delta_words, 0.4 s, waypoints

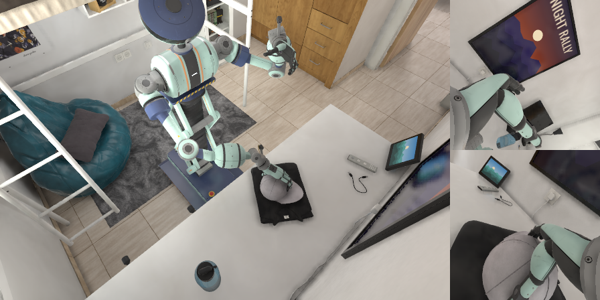R 245 1189 608, 14 99 -7, 90 -16 -41, 96, tips 16 -29 113, 21 119 117, 4 122 115, -13 128 107. L 198 626 844, -55 -10 -83, -82 -13 56, 96, tips 15 12 123, 21 -106 124, 4 -106 125, -13 -107 122. Camera 1288, -2 83 56, 100 2 0

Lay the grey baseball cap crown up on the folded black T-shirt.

R up 6 near 1 tipaway 0 close 1t497489486i500511491m500508493r500504497 L left 1 tipaway 0
